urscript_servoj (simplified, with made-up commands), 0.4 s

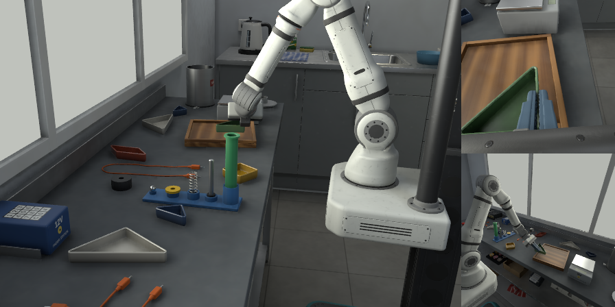R joints 1 19 133 97 -52 145, 477 -182 86, 19 -78 -59, -97 -24 0, 3. Torso joints 444. Base. Camera 151 1356 546, 22 -91 -34, -97 -24 2
servoj([0.0215, 0.3393, 2.3173, 1.6905, -0.8993, 2.5303])
rq_move(248)
set_torso([0.444])
set_base([0.000, 0.000, 0.0000])

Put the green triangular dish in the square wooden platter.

servoj([0.0988, 0.3231, 2.3628, 1.5986, -0.8643, 2.5675])
rq_move(254)
set_base([0.000, 0.000, -0.0001])
